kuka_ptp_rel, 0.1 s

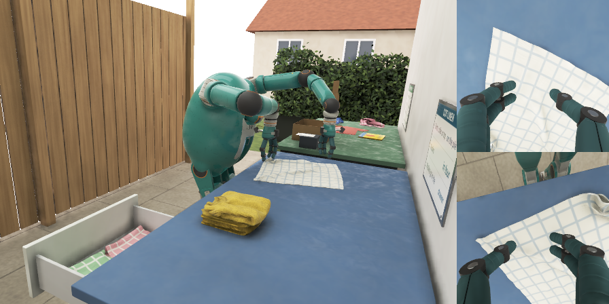R joints 82 60 -77 139 80 -84 18, 283 -138 900, 0 0 -100, 19 98 0, 53, tips 0 -36 146, 12 35 147, -12 35 147. L joints 110 32 -107 75 -68 66 2, 525 45 909, 1 2 -100, 57 -82 -1, 53, tips 0 36 145, 12 -35 146, -12 -35 147. Torso joints 477. Base. Camera 695 -1500 1290, -40 88 -26, 91 42 4

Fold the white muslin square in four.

R: PTP_REL {A1 0.31, A2 -2.19, A3 -0.55, A4 -0.31, A5 -0.48, A6 -0.33, A7 -1.95}
R: GRIP(54.0)
L: PTP_REL {A1 -1.27, A2 -2.94, A3 1.05, A4 -6.09, A5 0.35, A6 1.44, A7 -5.81}
L: GRIP(54.0)
